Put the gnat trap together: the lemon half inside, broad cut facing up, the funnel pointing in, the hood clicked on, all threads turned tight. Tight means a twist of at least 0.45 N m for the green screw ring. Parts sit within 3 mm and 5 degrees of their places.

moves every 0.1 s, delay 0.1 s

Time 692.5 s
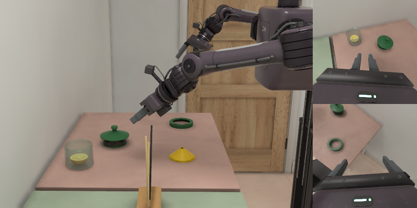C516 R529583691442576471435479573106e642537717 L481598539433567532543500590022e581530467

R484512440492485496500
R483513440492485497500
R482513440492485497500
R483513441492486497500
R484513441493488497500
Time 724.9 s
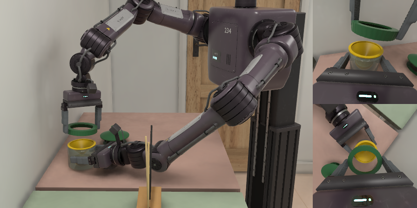C516 R438610542498600497422497437099e487519601 L437627542411517542543500590089e547566482

R502509497
R500505502500499500500
R501502503
hold
hold
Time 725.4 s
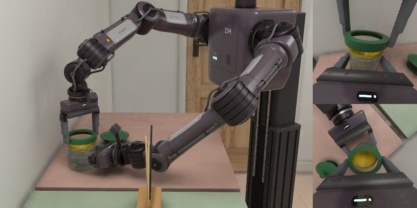C516 R438614540500600500427500431099e488523597 L437627542411517542543500590089e547567482

hold
hold
hold
R501499504
hold
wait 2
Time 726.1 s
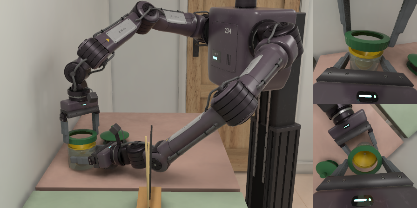C516 R438614541500600500427500431099e488522598 L437627542411517542543500590089e547567482

hold
hold
hold
R501504503495500496500
R500508504491500492500
R499509505494500494500
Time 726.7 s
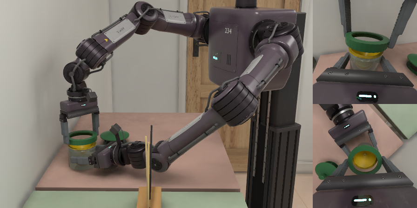C516 R438616541505600494427500431099e485524601 L437627541411517542543500590089e547566482

R501508503498500498500
R504505499
R505502498
R504502499503500502500
R503503501505500505500
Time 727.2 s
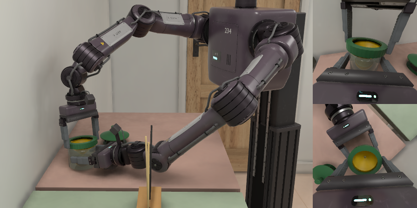C516 R438619541506600494427500431099e485526600 L437627541411517542543500590089e548567482

R502502501505500505500
R501501503504500504500
hold
hold
R501501503
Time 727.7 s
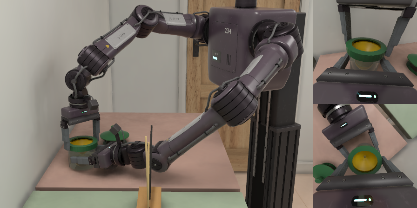C516 R438619541500600500427500431099e487526598 L437627541411517542543500590089e547567482

R501502503500503500500
R501501502500515500500
R501501502500528500500
R501501502500541501500
R501501502500550501500
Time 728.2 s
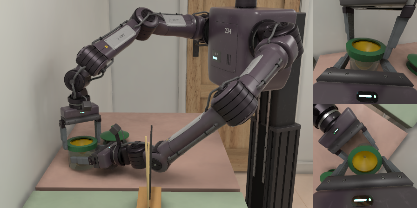C516 R438620541500600500407500464099e487529597 L437627542411517542543500590089e547567482

R501501502500554500500
R501501503500554500500
R501501503500555500500e504511494
R502501503500555500500e502506496
R502501503500554500500e503504497
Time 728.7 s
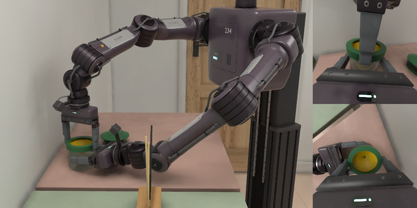C516 R438620541500600500421500561099e488534595 L437627541411517542543500590089e547567482

R502501504500554500500e503505497
R502501504500554500500e503506497
R502501503500554500500e503504497
R502501503500553500500e503503497
R502501503500553500500e502502497
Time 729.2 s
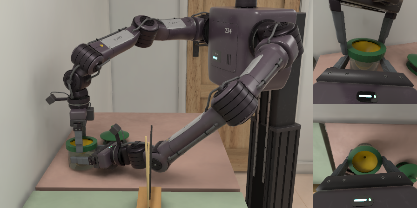C516 R438620541500600500511500599099e488534595 L437627541411517542543500590089e547567482

R502501503500554500500
R503501503500554500500e501504497
R503501503499553500500e499501501
R503501503499553500500e499502500
R503501503499554500500e501504499
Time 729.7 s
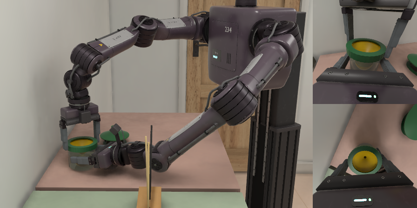C516 R438620541500600500591500542099e487534596 L437627541411517542543500590089e547566482

R503501502499554500500e501504499
R502501502499553499500e502501499
R502501502499553500500
R502501502500554500500e502504496
R502501502499554500500 Le497498502
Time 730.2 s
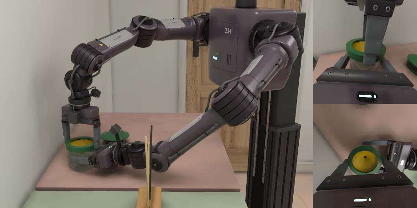C516 R438620541500600500583500444099e487534596 L437627541411517542543500590089e547567481

R502501502499553500500e501504498
R502501502499552500500e502504496
R502501502500540500500e503503495
R502501502500526500510
R502501503500513500509
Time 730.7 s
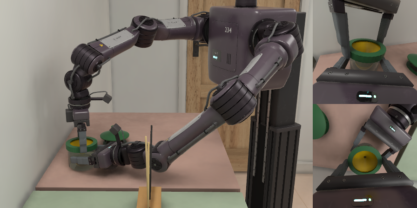C516 R438620541500600500517500401099e487535596 L437627541411517542543499590089e547566482

hold
hold
hold
hold
hold
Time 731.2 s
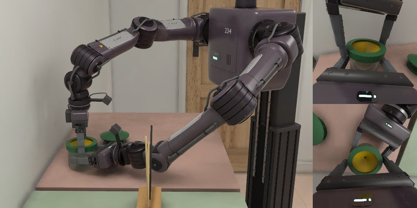C516 R438621541500600500514500401108e487535596 L437627541411517542543500590089e547566482

hold
R502499502
R502499502499498501500
R502499503500486500500
R502499504500473500500
R503499502500461500500
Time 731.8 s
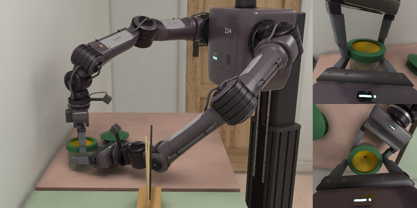C516 R438621541500600500534500406108e487534597 L437627541411517542543500590089e547566482

R502499503500453500500
R501499503500450500500
R501500504500449500500
R501500503500449500500e500497498
R501499503500450500500e500502497
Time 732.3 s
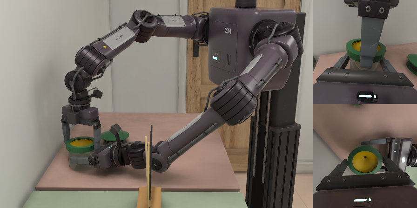C516 R438621541500600500596500472108e487529598 L437627541411517542543500590089e547566482

R501499502500449500500e502505495
R501500502500449500500e501506495
R501500501500449500500
R501499502500449500500e502503495
R502498502500449500500e500505496
